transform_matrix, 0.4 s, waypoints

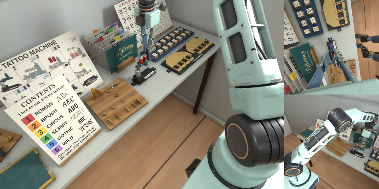R 586 -256 175, 0 0 -100, -100 1 0, 24. Base. Camera 78 279 682, 48 -44 -76, -72 -69 -5
matrix: -0.007 -1.000 -0.001 0.586 -1.000 0.007 0.003 -0.256 -0.003 0.001 -1.000 0.175; gripper: 0.024
base: 0.000 0.000 0.000

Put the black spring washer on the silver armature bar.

matrix: -0.012 -1.000 0.002 0.590 -1.000 0.012 0.002 -0.234 -0.002 -0.002 -1.000 0.207
